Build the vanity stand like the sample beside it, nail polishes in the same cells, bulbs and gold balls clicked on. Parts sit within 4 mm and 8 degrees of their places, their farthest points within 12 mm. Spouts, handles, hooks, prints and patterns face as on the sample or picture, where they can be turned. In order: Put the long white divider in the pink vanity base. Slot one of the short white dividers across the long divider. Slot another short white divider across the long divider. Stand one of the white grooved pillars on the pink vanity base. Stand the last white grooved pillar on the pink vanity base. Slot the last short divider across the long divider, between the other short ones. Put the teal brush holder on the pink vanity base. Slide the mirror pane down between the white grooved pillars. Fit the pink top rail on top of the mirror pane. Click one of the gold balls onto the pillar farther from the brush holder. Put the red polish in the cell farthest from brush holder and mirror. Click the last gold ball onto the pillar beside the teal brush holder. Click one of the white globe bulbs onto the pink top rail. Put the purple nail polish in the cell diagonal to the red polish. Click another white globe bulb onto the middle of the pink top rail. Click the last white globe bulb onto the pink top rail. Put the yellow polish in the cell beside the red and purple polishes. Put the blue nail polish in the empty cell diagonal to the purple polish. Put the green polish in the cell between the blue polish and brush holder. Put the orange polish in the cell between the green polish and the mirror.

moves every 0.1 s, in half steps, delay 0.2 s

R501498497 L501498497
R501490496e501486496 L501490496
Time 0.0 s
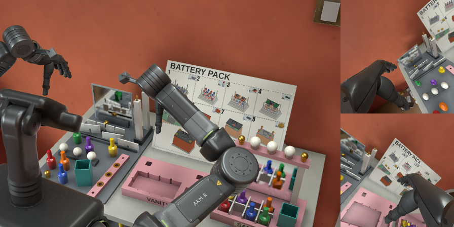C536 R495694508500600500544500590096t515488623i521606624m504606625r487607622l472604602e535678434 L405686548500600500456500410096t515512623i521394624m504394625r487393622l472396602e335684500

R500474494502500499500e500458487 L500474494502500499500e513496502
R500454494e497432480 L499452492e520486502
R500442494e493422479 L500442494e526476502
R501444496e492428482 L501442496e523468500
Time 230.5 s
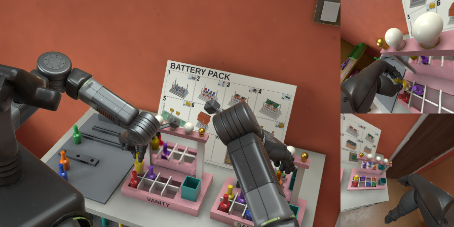C536 R549673428500600499585500553096t515488623i521606624m504606625r487607622l472604602e543652342 L472729505500600500540500408006t515464624i524444626m506442625r490457556l478458551e415655511

L499528496508500497500
L499540496
L497542499t501490497i498506498m500504498
L498534501t500497499i499502499m500502499
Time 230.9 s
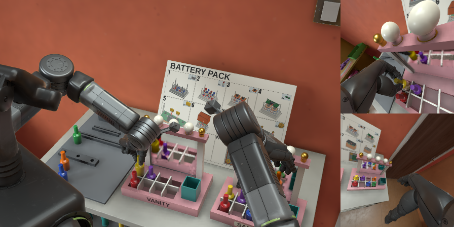C536 R549673428500600499585500553096t515488623i521606624m504606625r487607622l472604602e543653342 L473733504501600503540503408006t515464624i524444626m506442625r490457556l478458551e416657511

L496526501t500501500i500499500m500499500
Lt500501500i500499500m500499500
L497504499t500501500i500498500m500498500
Lt500502500i500498500m500497500
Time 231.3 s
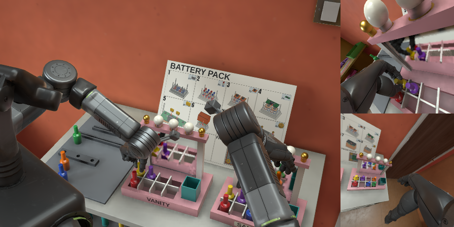C536 R549673428500600499585500553096t515488623i521606624m504606625r487607622l472604602e543653342 L473739505501600503540503408009t515466625i524442626m506441625r490457556l478458551e417662510

Lt500505500i500493500m500494500r500501501l500501501
Lt500505500i500492499m500494500r500501502l500500503
Li499495500r500502506l500501503
Lm500499500r500501504l501502506
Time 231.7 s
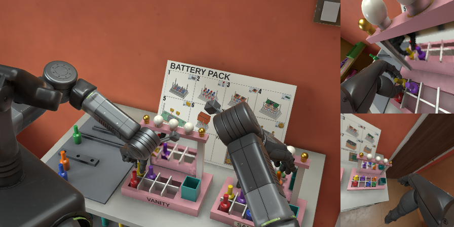C536 R549673428500600499585500553096t515488623i521606624m504606625r487607622l472604602e543652342 L473740504501600503540503408017t515469625i524437626m506436625r490458556l478459552e418662510

L498496501r500501507
L498494501i500501500l500500503
L496482499r500501503l500500502e502484499
L496466499r500500502
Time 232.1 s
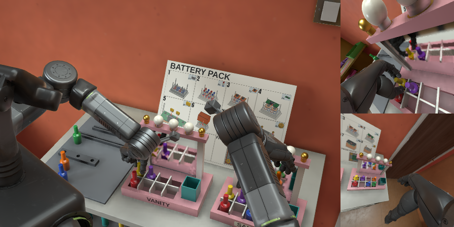C536 R549673428500600499585500553096t515488623i521606624m504606625r487607622l472604602e543653342 L473740504501600503540503408022t515471625i523434626m506434625r490459562l479461557e418662510

L496454499500504500500t500503500i500498500m500498500
L492452501500512500500
L483462500500522500500
L477478500500532500500
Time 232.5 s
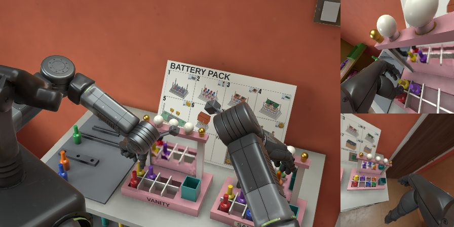C536 R549673428500600499585500553096t515488623i521606624m504606625r487607622l472604602e543653342 L473734504501600504539503408023t515472625i524434626m506434625r490460566l478461559e417658511

L473490501500538500500
L467498502498538501500
L460502500498538501500e440484517
L455504499500540500500e437486514
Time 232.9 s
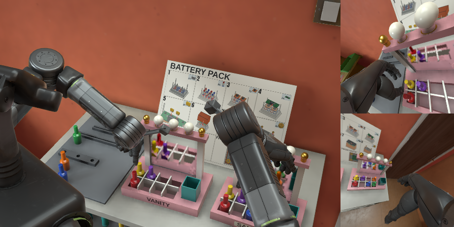C536 R549673428500600500585500553096t515488623i521606624m504606625r487607622l472604602e543653342 L468729505501600503516503401027t515474625i524433626m506432625r490459566l478461559e409654513

L451506499500540500500e432490512
L447504500500540500500
L442508500498538501500
L441506500498538501500
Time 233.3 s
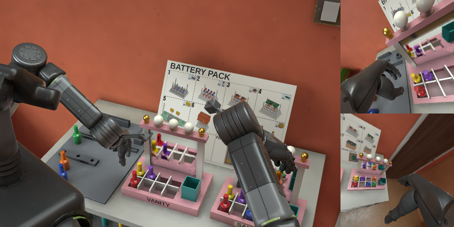C536 R549673428500600500585500553096t515488623i521606624m504606625r487607622l472604602e543652342 L461730505502600503492503400027t515474625i524432626m506432625r490459566l478461559e396651516

L439504501498538501500
L438500499500538500500e382520496
L436498500500540500500e369536484
L436498500500540500500e366536472
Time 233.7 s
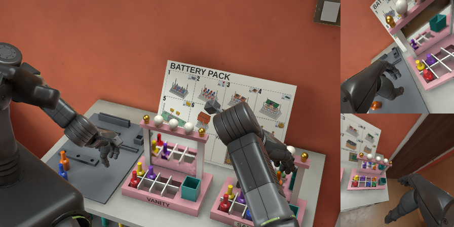C536 R549673428500600500585500553096t515488623i521606624m504606625r487607622l472604602e543652342 L448731505502600501462501407027t515474625i524432626m506432625r490459566l478461559e378651518

L437494502500538500500e366530459
L435496498498538501500e372530446
L438490499500540500500e376526434
L441488500500540500500e384524425
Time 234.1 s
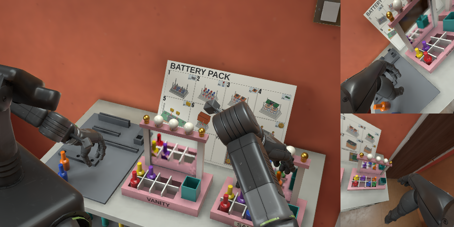C536 R549673428500600499585501553096t515488623i521606624m504606625r487607622l472604602e543653342 L435731505501600500439501421027t515474625i524432626m506432625r490459566l478461559e351658513

L442490500501540502500
L444488499501540502500
L449486499500540500500
L454486502500540500500
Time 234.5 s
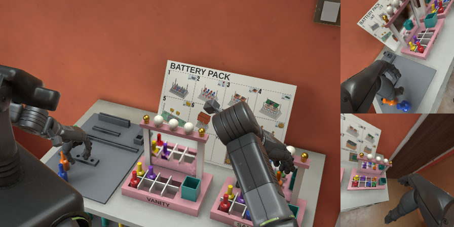C536 R549673428500600500585500553096t515488623i521606624m504606625r487607622l472604602e543653342 L424729504501600500421501438027t515474625i524432626m506432625r490459566l478461559e328663498

L458488502501540502500
L464492500501540502500
L468496499501540502500
L474502499498540501500e485508478
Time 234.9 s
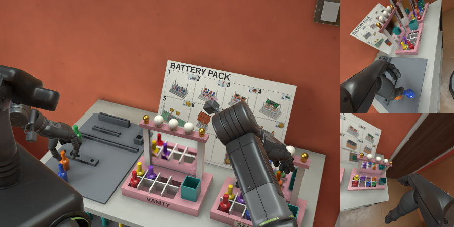C536 R549673428500600500585500553096t515488623i521606624m504606625r487607622l472604602e543653342 L414727504501600500406501465027t515474625i524432626m506432625r490459566l478461559e315667485

L481512500500534500500
L490522502500524500500
L494524500501514502500
hold
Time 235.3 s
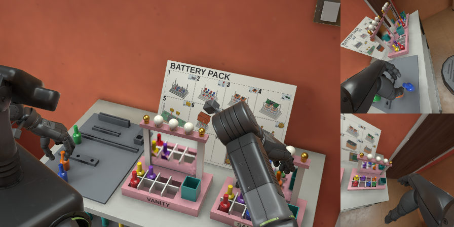C536 R549673428500600500585500553096t515488623i521606624m504606625r487607622l472604602e543652342 L409728504501600500401501489027t515474625i524432626m506432625r490459566l478461559e312669479

hold
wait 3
L503500501
L504500501
hold
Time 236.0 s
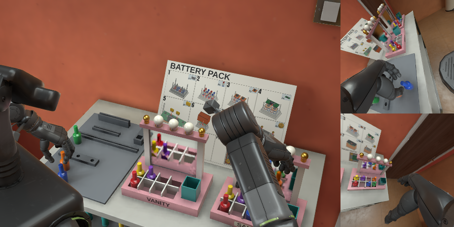C536 R549673428500600499585500553096t515488623i521606624m504606625r487607622l472604602e543653342 L408731504500600500400500493027t515474625i524432626m506432625r490459566l478461559e312668480

hold
hold
L500518500
L500534500
